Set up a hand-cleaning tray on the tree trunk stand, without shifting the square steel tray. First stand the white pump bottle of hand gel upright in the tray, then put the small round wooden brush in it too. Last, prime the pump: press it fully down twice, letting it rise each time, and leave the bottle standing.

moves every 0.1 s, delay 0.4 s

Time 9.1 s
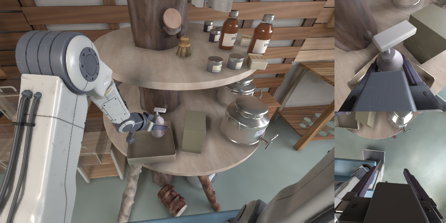C541 R590532315500600500599500510080e546505269 L490637383546567558579500438058e457528313

hold
hold
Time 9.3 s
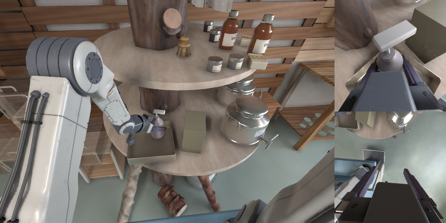C541 R590532315500600500599500510080e546505269 L490640384546567558579500438058e457531315

L500506499
L500513500
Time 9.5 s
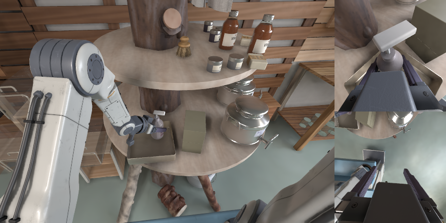C541 R590532315500600500599500510080e546505269 L490641384546567558579500438058e457531316

L500516500
L499515500
L499510499
L500507499
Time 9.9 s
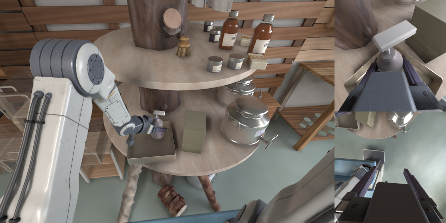C541 R590532315500600500599500510080e546505269 L490641384546567558579500438058e457532316

L500503500
L500502500500500500518
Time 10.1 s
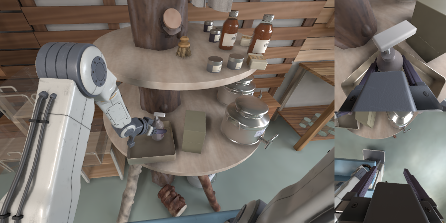C541 R590532315500600500599500510080e546505269 L490644384546567558579500438058e457534318

hold
hold
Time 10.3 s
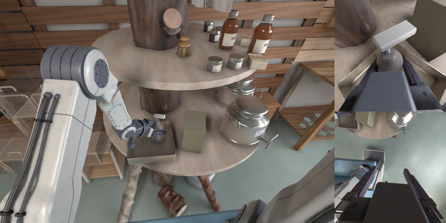C541 R590532315500600500599500510080e546505269 L490646384546567558579500438058e457535319

hold
hold
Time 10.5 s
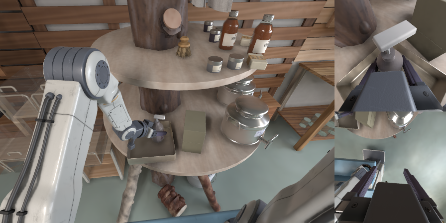C541 R590532315500600500599500510080e546505269 L490647384546567558579500438058e458536320

hold
L493489490500500499500
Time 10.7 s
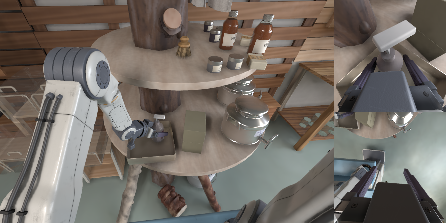C541 R590532315500600500599500510080e546505269 L490647384546567558579500438076e458536320

L485478480
L479462472500496502500
L478453469499492506500
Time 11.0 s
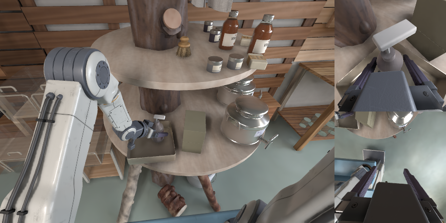C541 R590532315500600500599500510080e546505269 L490647384546567558579500438076e458536320

L485446468497489508500
L493443468496487509500
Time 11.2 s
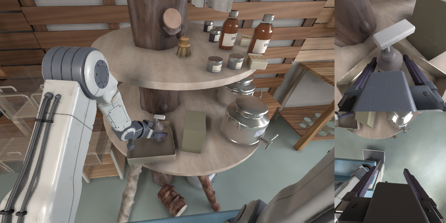C541 R590532315500600500599500510080e546505269 L489646382546567558579500438076e457536319

L502441470495488508500
L509440472494490508500
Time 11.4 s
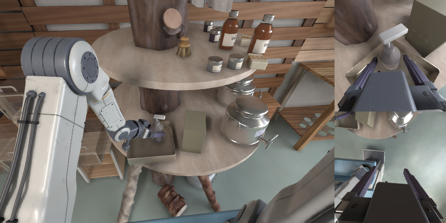C541 R590532315500600500599500510080e547505269 L485640378544567559580501440076e455530315

L512440472495491507500
L514440472495491507500
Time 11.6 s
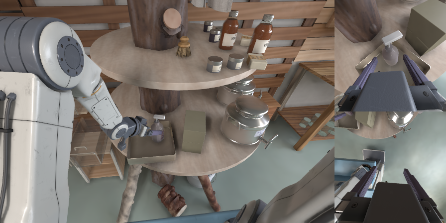C541 R590532315500600500599500510080e546505269 L482631372537570561584504445076e455522305

L515441471496491506500
L516441470497491506500
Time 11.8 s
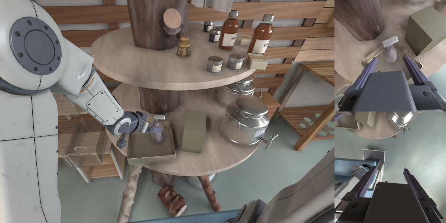C541 R590532315500600500599500510080e546505270 L483621368529574561587507451076e457514293

L514442468497492505500
L513442468498493503496
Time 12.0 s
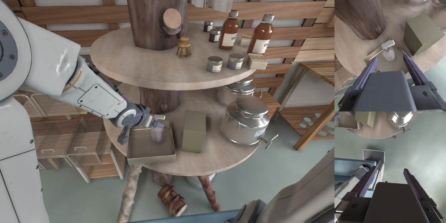C541 R590532315500600500599500510080e546505269 L485611363523577560589509455076e457509280

L511440470497494500500
L511439476497495498495
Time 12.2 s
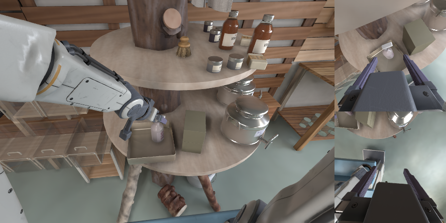C541 R590532315500600500599500510080e546505270 L487601358517579560591511460076e455506269

L513438489498497496500
L516438504500499495500
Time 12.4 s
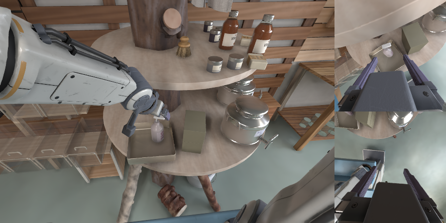C541 R590532315500600500599500510080e546505269 L490591353512580559592513464075e453505261

L518444523503500494500
L519451539505501494500
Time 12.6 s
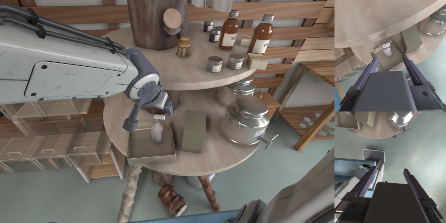C541 R590532315500600500599500510080e546505270 L492581348510580559594513467068e449505254

L519462552508501494500
L518470560509502494500
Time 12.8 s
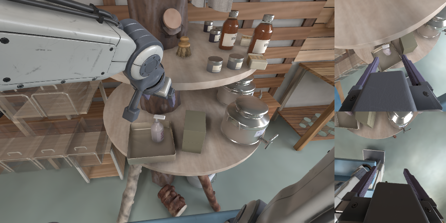C541 R590532315500600500599500510080e546505270 L494570347510581558595510469067e447505250

L518477565511502493500
L517482567512502493500
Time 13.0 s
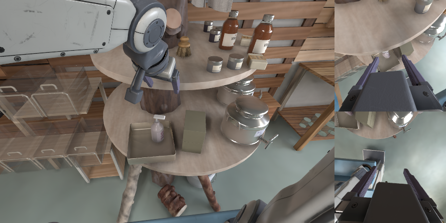C541 R590532315500600500599500510080e546505270 L497561350513579560595507469067e447505251

L516486567512502493500
L515488564512502493500
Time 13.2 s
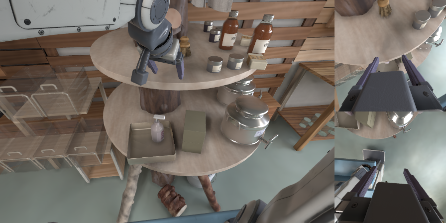C541 R590532315500600500599500510080e546505269 L500555359516576563595506469067e450504255

L513491555511501494500
L510493544509501495500
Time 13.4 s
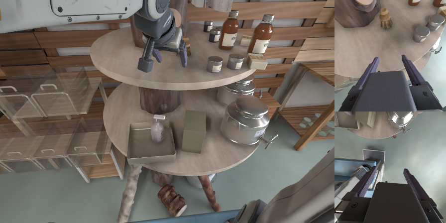C541 R590532315500600500599500510080e546505269 L503551370520572567595504468067e454505262

L507495528
L503497514503500498500
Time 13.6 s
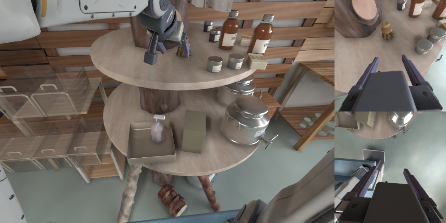C541 R590532315500600500599500510080e546505269 L506549381523567571594502467067e457506269

hold
hold
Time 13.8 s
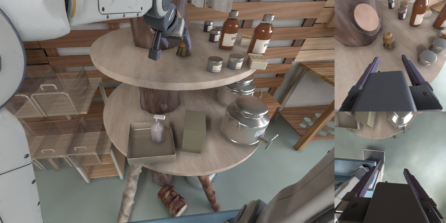C541 R590532315500600500599500510080e546505269 L508547390526562574594501466067e460507275

hold
L506505515502500500500
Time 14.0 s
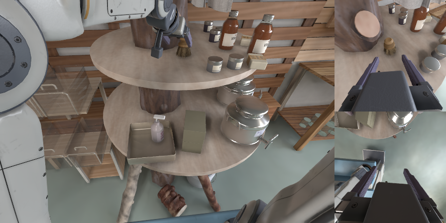C541 R590532315500600500599500510080e546505269 L509547395527559576594501466067e461509279

L511510531502500499500
L515516543503500499500
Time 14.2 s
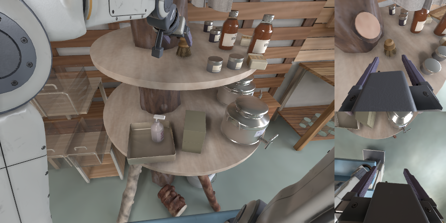C541 R590532315500600500599500510080e546505269 L509546395527558577594500466067e461509280

L515518546503500498500
L513517539
L510515532
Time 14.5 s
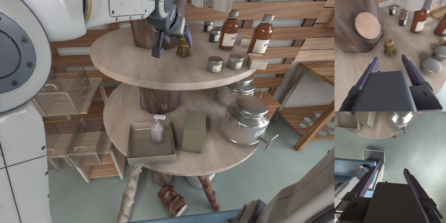C541 R590532315500600500599500510080e546505270 L510546396527558577594500466067e462509281

L508513523
L506510516
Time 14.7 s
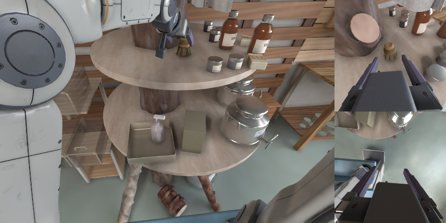C541 R590532315500600500599500510080e546505269 L512549403528557578594500466067e464512287

L504506509
hold
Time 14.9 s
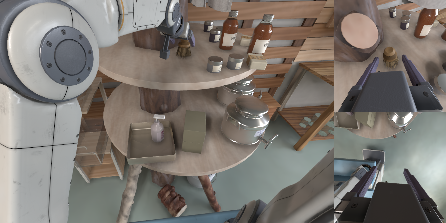C541 R590532315500600500599500510080e546505269 L514552410528555578594500466067e467516293

L500500501
L500500500500500500460
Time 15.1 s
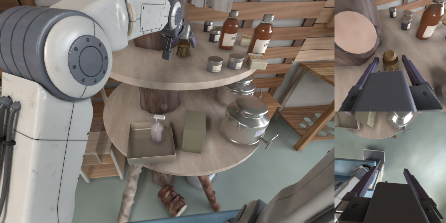C541 R590532315500600500599500510080e546505269 L516554415528555579594500466067e468519297

L500500500500500500460
L500500500500500500460
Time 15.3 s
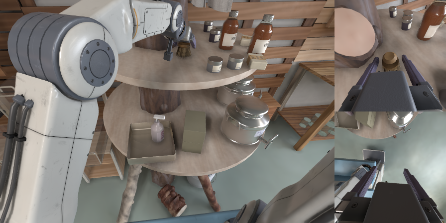C541 R590532315500600500599500510080e546505269 L517556417528555579594500466067e469520299

L500500500500500500490
L500500500500500500490
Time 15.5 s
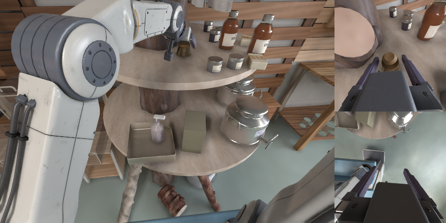C541 R590532315500600500599500510080e546505269 L517556417528555579594500466067e469520300

L500500500500500500490
hold
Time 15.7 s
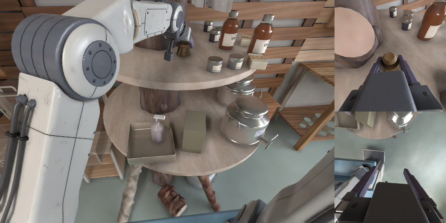C541 R590532315500600500599500510080e546505269 L517556417528555579594500466046e469520300

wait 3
L497489488500501500500
L496479475
L496474456500502500500
L499479442500503501500
L503485434500505501500
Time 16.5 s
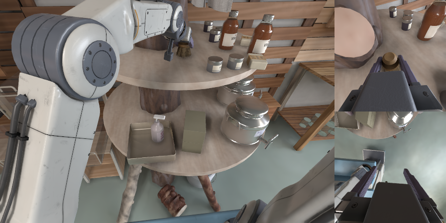C541 R590532315500600500599500510080e546505269 L517556417528555579594500466046e469520300

L505488430499506501500
L506490429499506500500
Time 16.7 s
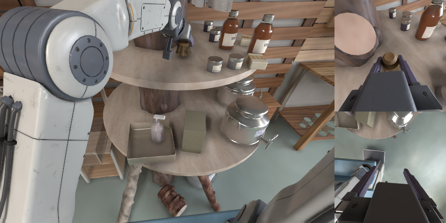C541 R590532315500600500599500510080e546505269 L516552413529554579594500465046e468518297

L506492429499506500500
L506494429499507500500
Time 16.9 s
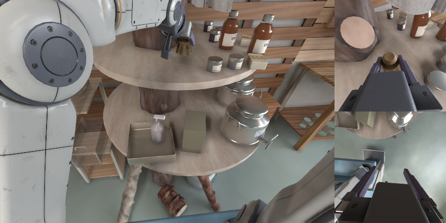C541 R590532315500600500599500510080e546505269 L516549403530554578593500464046e466513289

L505497429499507500500
L504503429499508500500
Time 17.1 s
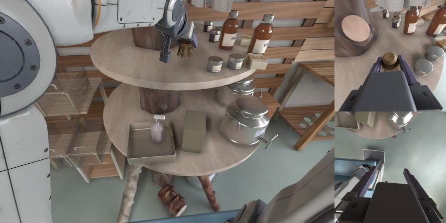C541 R590532315500600500599500510080e546505270 L517547391533555577592501461046e463509280

L503510430498508500500
L502524436497508500500
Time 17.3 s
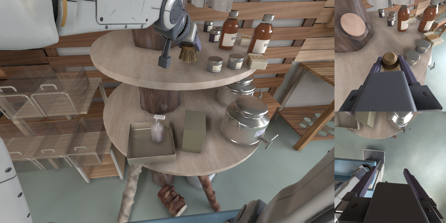C541 R590532315500600500599500510080e546505270 L518545379535555576590501457046e459506270

L500537444497508500500
L496552460497507500500
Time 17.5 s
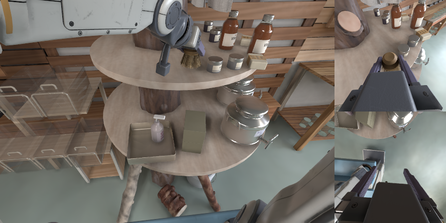C541 R590532315500600500599500510080e546505269 L519545368538555574589500454046e454505262

L492561476498506500500
L486565493
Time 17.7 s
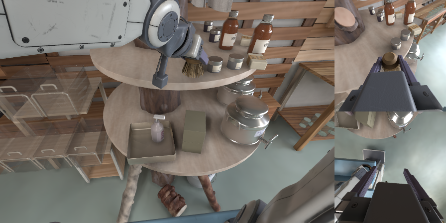C541 R590532315500600500599500510080e546505270 L519547356542555572586500450046e449505254

L480565505500501500500
L476562517501499500500
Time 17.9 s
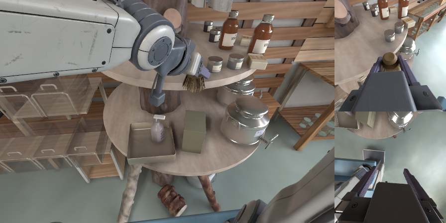C541 R590532315500600500599500510080e546505269 L519553347545556569584499446046e445505249

L474560525502498501500
L473558530502498501500
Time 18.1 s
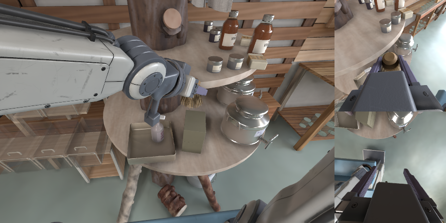C541 R590532315500600500599500510080e547505270 L518563344547557567582498443046e443505247

L471556532502498501500
L468555531
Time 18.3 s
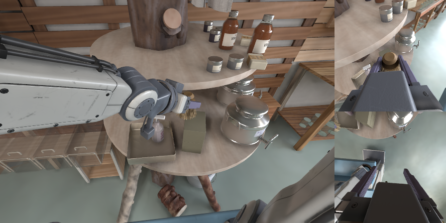C541 R590532315500600500599500510080e546505270 L514574345548557567582498443046e445505248

L466554530501499501500
L462553526500501501500
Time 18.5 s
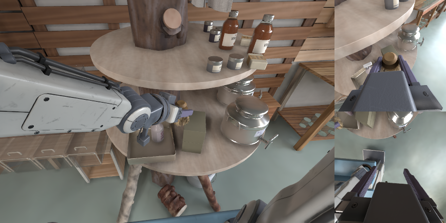C541 R590532315500600500599500510080e546505269 L510584349547556568582499443046e449505253

L459552521499502501500
L455551512499503500500
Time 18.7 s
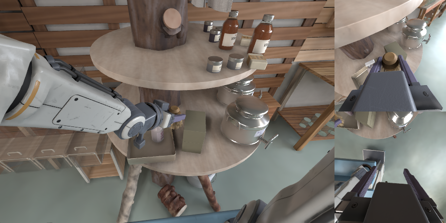C541 R590532315500600500599500510080e546505269 L506594354546556569583500444046e453505262

L453550505499504500500
L454552503500504499500
